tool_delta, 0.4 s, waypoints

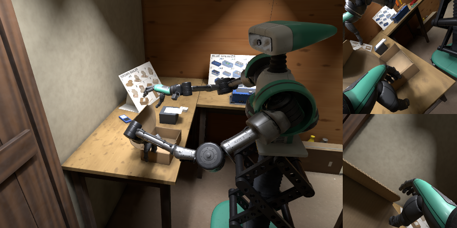R -120 530 1176, -58 78 22, -73 -62 28, 76, tips 15 1 125, 21 92 126, 4 92 126, -13 92 122, -27 93 108. L -109 682 886, 0 100 0, -38 0 -93, 60, tips 15 -10 124, 21 -83 125, 4 -88 126, -13 -84 122, -28 -86 109. Base. Camera 1572, -1 46 89, 100 1 0

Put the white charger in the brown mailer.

R379466515515482545501t500500500i500500500m500500500r500500500l500501499 L505551471503498452499t500500500i500500500m500504499r500500500l500500500 B500500500
